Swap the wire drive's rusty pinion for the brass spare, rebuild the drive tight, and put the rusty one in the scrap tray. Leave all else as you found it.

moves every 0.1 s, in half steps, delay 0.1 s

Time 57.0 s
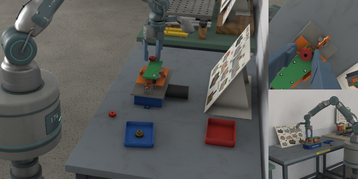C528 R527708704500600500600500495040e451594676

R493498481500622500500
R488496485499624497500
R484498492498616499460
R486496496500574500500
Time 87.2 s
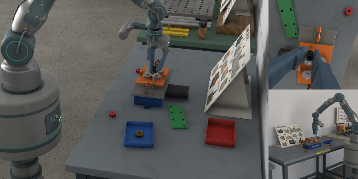C528 R521703667500600500408500538016e443585657

R498506437502474501500
R501518422500468500500
R500532412499466502500
R500542412497466501500
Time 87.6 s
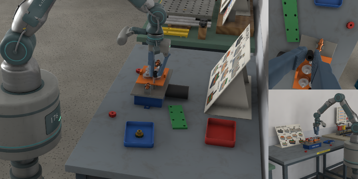C528 R521706653500600501402499520016e446586651

R501558422497468501500
R499572435498472499500
R499584447500478500500
R499586457500482500500
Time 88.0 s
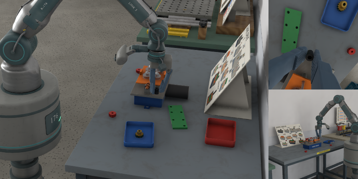C528 R522719638499600500400499498016e454592644

R500582464497486501500
R499574473498490499500
R498558482498494499500
R498542492
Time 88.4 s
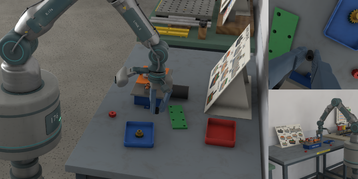C528 R522736631498600500401498489016e462601640

R498520499
hold
hold
R497500501502498501511
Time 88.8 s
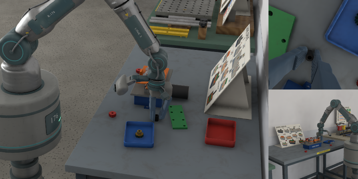C528 R522740630499600499401498488016e463602640

hold
R497500501500500500500
hold
hold
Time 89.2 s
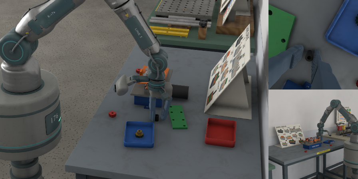C528 R522741630498600499401498488027e464602640

hold
R497486501
R494468498
R494444506
